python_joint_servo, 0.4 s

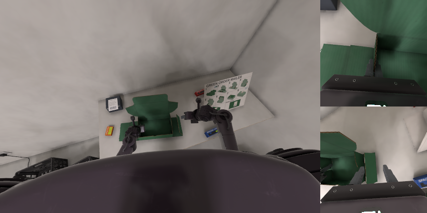R joints -13 12 10 109 -65 -61 64, 418 -220 963, 35 19 -92, 0 -98 -20, 55. L joints -14 3 -19 84 11 -38 11, 438 129 821, 53 -4 -85, 2 -100 6, 3. Torso joints 939. Base. Head -5 59. Camera 119 -7 1634, 51 -5 -86, -9 -100 0
right.servo_j([-0.230, 0.206, 0.174, 1.901, -1.138, -1.060, 1.121])
right.gripper.move(0.055)
left.servo_j([-0.252, 0.056, -0.327, 1.468, 0.194, -0.656, 0.195])
left.gripper.move(0.003)
torso.move(0.939)
base.move(0.000, 0.000, 0.000)
head.move(-0.092, 1.027)

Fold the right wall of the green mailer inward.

right.servo_j([-0.232, 0.242, 0.252, 1.614, -1.003, -0.802, 0.872])
left.servo_j([-0.276, 0.046, -0.183, 1.472, -0.078, -0.608, 0.327])
left.gripper.move(0.000)
head.move(-0.094, 1.027)
